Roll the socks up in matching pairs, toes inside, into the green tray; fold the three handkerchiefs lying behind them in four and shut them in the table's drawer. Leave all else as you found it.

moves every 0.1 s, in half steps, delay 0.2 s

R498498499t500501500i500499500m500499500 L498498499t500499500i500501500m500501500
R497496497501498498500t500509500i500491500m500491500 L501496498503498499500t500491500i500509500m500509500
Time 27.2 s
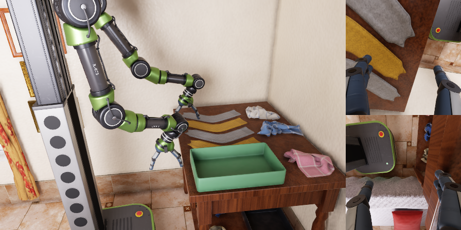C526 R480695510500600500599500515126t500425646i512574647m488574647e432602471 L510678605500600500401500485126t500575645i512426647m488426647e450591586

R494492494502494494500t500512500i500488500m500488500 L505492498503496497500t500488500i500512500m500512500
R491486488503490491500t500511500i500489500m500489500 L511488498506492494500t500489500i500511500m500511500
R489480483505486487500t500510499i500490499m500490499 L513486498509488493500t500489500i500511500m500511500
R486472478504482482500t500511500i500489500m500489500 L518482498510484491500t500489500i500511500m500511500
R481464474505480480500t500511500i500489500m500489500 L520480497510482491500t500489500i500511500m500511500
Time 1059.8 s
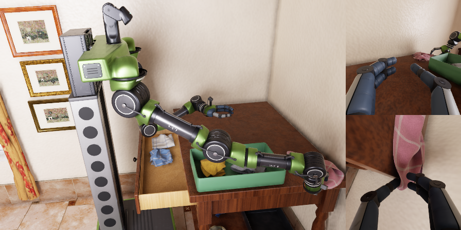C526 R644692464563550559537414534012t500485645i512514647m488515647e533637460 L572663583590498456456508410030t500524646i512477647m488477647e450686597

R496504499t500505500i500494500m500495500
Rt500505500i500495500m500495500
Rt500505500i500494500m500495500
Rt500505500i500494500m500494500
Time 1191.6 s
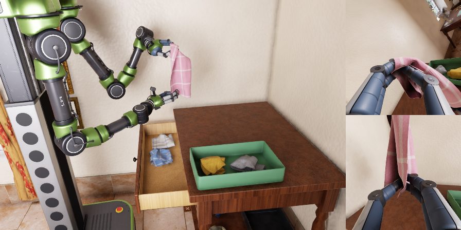C526 R496623570590482541541500409000t500495646i512504647m488503647e387632475 L497567575581500442462576448000t500501642i512498646m488495649e410623599

hold
hold
hold
hold
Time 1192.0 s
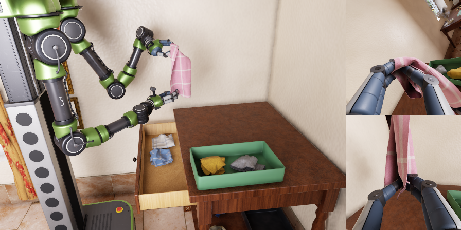C526 R496623570590482541541500409000t500495646i512504647m488503647e387632475 L497567575581500442462576448000t500501642i512498646m488495649e410623599

hold
hold
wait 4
B507502500
B519505500
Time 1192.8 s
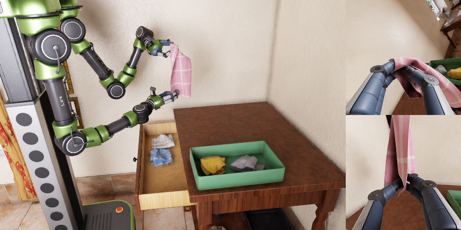C526 R496623570590482541541500409000t500495646i512504647m488503647e387632475 L497567575581500442462576448000t500501642i512498646m488495649e410623599

B533508501
B543511501
R509506505 B548513501
B547512500
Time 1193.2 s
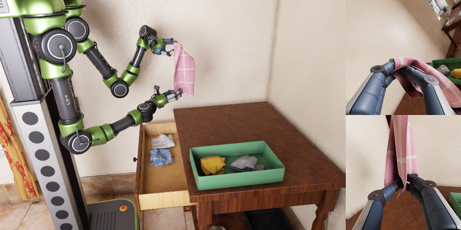C526 R503623573589482541541500409000t500495646i512504647m488503647e394632477 L504566578581500442463577448000t500501642i512498646m488495649e417623602

B539510500
B527507500
B512503501
hold
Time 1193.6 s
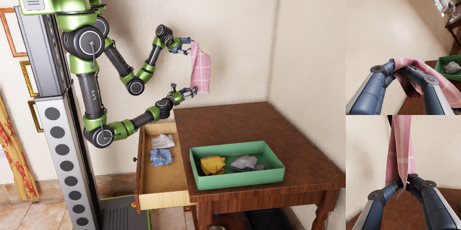C526 R523624582590483541542500409000t500495646i512504647m488503647e412632485 L525568587581500442462576447000t500501642i512498646m488495649e435623610

hold
hold
hold
hold
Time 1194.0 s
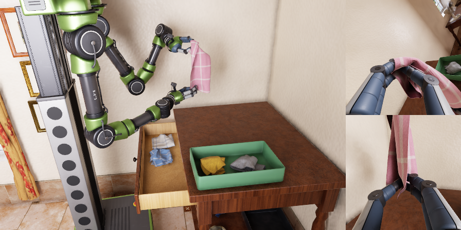C526 R522623582589482541542500409000t500495646i512504647m488503647e415632486 L523567587581500442463577448000t500501642i512498646m488495649e437623611

hold
hold
hold
hold
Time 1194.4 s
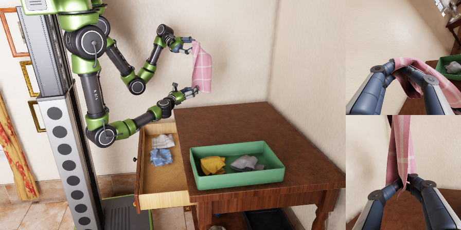C526 R523624582590483541542500409000t500495646i512504647m488503647e415632486 L525567587581500442462576447000t500501642i512498646m488495649e438623611

hold
hold
hold
hold
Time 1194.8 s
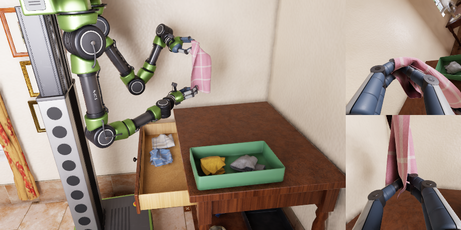C526 R523623582589482541542500409000t500495646i512504647m488503647e415632486 L524567587581500442463576448000t500501642i512498646m488495649e437623611

hold
R501494494498500500500 L496500501
R506492489496500499500 L499502506
R513488484494500499500 L500504510
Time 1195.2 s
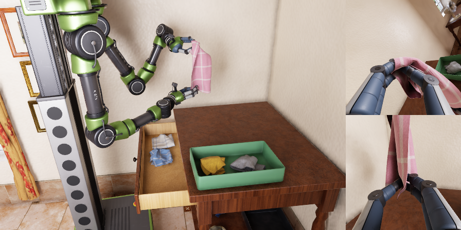C526 R523624582589482541542500409000t500495646i512504647m488503647e415632486 L524567587581500442463576447000t500501642i512498646m488495649e437623611

R517484480492500501500 L504506515502500502500
R522480475490500500500 L504508517
R527476472488500500500 L505510517
R531472466488500500500 L505514517502498502500
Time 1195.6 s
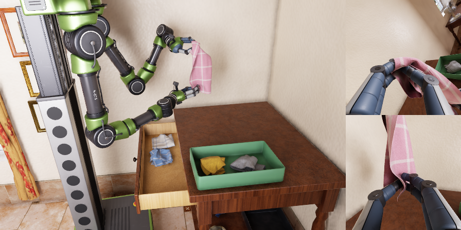C526 R525622580589484542542497409000t500495646i512504647m488503647e415632486 L525568589581501442462576448000t500501642i512498646m488495649e437623611

R534470465486500500500 L507516517
R536466463486500500500 L509518518502498502500
R536466461484500502500 L512518516504500503500
R536464463484500502500 L512520514504500503500
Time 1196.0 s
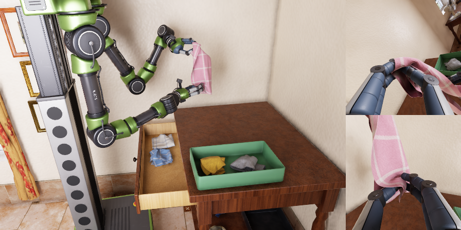C526 R530618575589487543542491410000t500496646i512504647m488503647e416632487 L526570592582502442461576448000t500501642i512498646m488495649e437623612

R536464463484502502500 L512520512
R538464463484502502500 L513522510502498502500
R538462463484502500500 L513522508502498502500
R538462463482500499500 L513524506501498504500
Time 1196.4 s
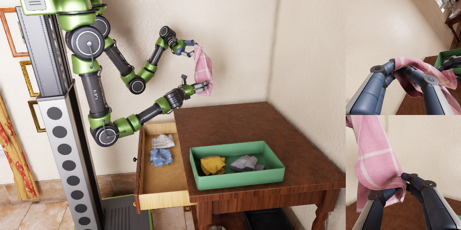C526 R536613570589491544542483411000t500496646i512504647m488503647e418632489 L528574594582504442461577449000t500501642i512498646m488495649e437623613

R536462465482500499500 L514524504
R536460465484500502500 L516524504504500503500
R535462467484500502500 L516524502504500503500
R537458469484500502500 L516524500503500505500
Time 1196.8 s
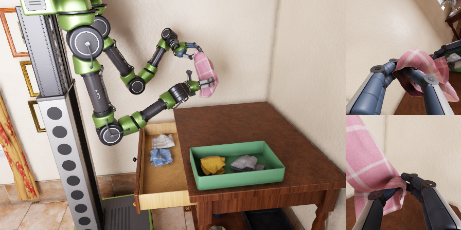C526 R542607564589495545542475413000t500496645i512503647m488503647e423632491 L531578595582506443460576449000t500501642i512498646m488495649e437623613

R537460469484500500500 L516526498505498505500
R537458471484500500500 L519528495505498507500
R535458471484500500500 L520528491505498507500
R535456471484502502500 L520530487505498507500
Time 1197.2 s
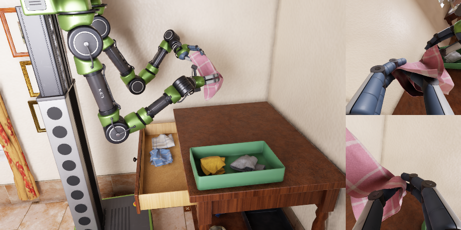C526 R548601560589499545542468415000t500496645i512503647m488503647e430631493 L534582596582509444458576451000t500501642i512498646m488495649e437623612

R535454471484502502500 L521530483505498507500
R535454471484502502500 L521532481505498507500
R534454473484500500500 L522532477505498507500
R534454473484500500500 L522534473505498507500
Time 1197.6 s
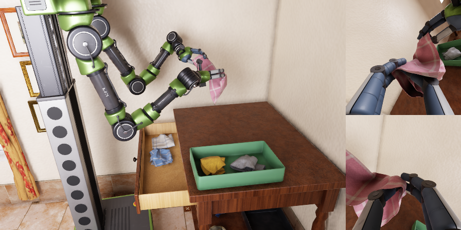C526 R554595556589503545542461418000t500496645i512503647m488503647e438629494 L537587594582513445456576452000t500500642i512498646m488495649e438623611

R534454475484500500500 L525534469505498507500
R534452475484500502500 L525536467505498507500
R534452475484500502500 L526536465505498507500
R532454477484500502500 L526534465505498507500
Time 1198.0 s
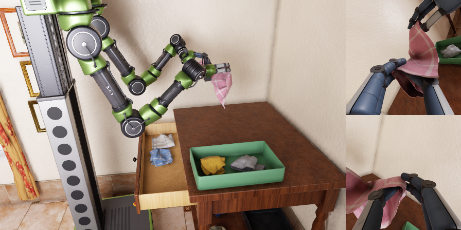C526 R559588552589507544542454422000t500496645i512503647m488503647e447627496 L541592590582517446453575454000t500500642i512498646m488495649e439623609

R530458478484500500500 L523532467505498507500
R525462482486500500500 L521528469
R522466485488500500500 L518526472503498505500
R518470489 L514522474
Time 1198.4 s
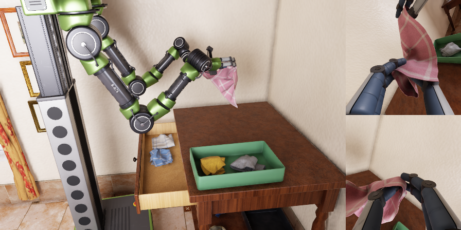C526 R565582548589511543543447426000t500496645i512503647m488503647e457622497 L546598585582522447451575455000t500500642i512498646m488495649e440623607

R514476490494500501500 L511518479t500476484i500523486m500529483
R507484493496500499500 L506510487502500502500t500484490i500516491m500521488
R503490496 Lt500501499i500500497m500505495
Lt500513503i500490500m500493498
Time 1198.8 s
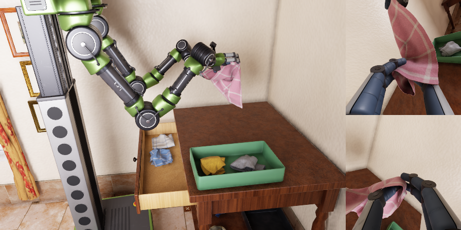C526 R568578546589514543543444429000t500496645i512503647m488503647e463619497 L548602581582523448450574455000t500501642i512498646m488495649e440623605

Lt500516504i500488501m500491498
Lt500518505i500487501m500492498
Lm500495499
Lt500502500i500498500m500499500
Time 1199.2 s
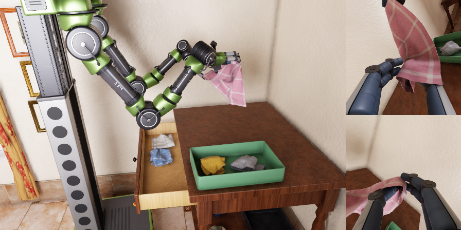C526 R568577546589514543543443429000t500496645i512503647m488503647e464619497 L549602581582524448450574456006t500512645i512489646m488488647e441623605

L498500500t500502500i500497501m500496501
hold
L498502500t500504500i500496500m500495500
L494504501t500505500i500495500m500495500
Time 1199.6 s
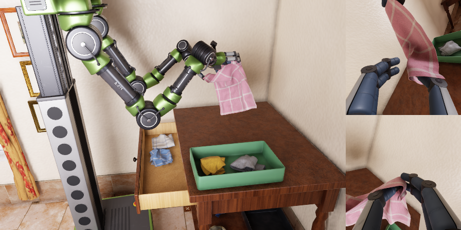C526 R568577546589514543543443429000t500496645i512503647m488503647e464619497 L549602581582524448450574456017t500518646i512484647m488484647e441622605

L491506503t500503500i500497500m500497500
L485504508t500510500i500490500m500490500
L480500511t500512500i500487500m500488500
L474498514m500489500
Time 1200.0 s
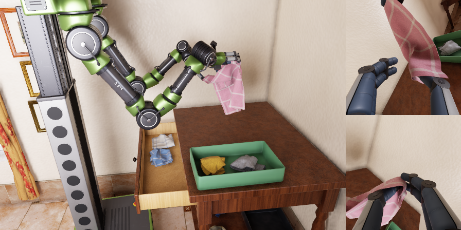C526 R568577546589514543543443429000t500496645i512503647m488503647e464619497 L548603581582524448449574456026t500523646i512479647m488479647e440623605

L469498519
L464500523
L460500524t500503500i500497500m500497500
L460500522501498496500t500505500i500495500m500495500
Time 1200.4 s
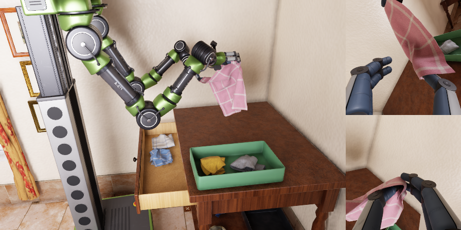C526 R568577546589514543543443429000t500496645i512503647m488503647e464619497 L544603584582525448450574456049t500534646i512467647m488468647e438624605

L460502520503498492500m500495500
L461504518504496488500
L461504516504494486500
L461506516504494484500
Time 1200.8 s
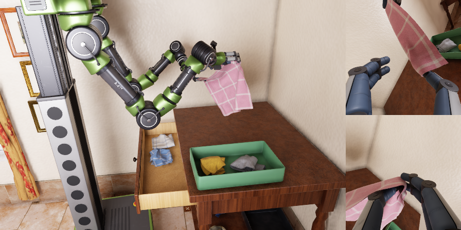C526 R568577546589514543543443429000t500496645i512503647m488503647e464619497 L539604587583523449451576456058t500538646i512463647m488463647e433626605

L463506517505492483500
L465506515507494483500
L466508513506492485500
L468508513506494485500
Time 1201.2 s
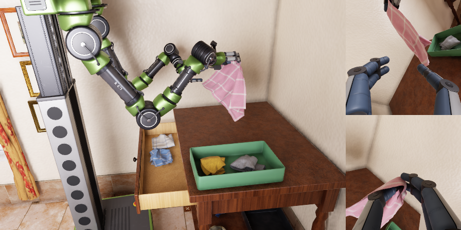C526 R568577546589514543543443429000t500496645i512503647m488503647e464619497 L533605590586517452459580456059t500539646i512462647m488462647e425628604

L468508511504494484500
L474508508504494486500
L479506505504496488500
hold
